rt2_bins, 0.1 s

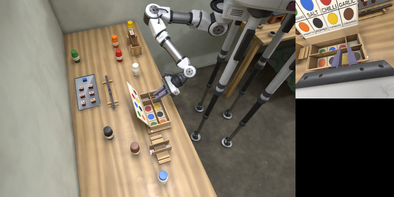R 476 409 883, 66 43 -62, 54 -84 -1, 18. Base. Camera 356 1015 1755, 15 -55 -82, -96 -26 0

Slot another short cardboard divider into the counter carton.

0 119 142 133 128 128 128 190 128 128 128
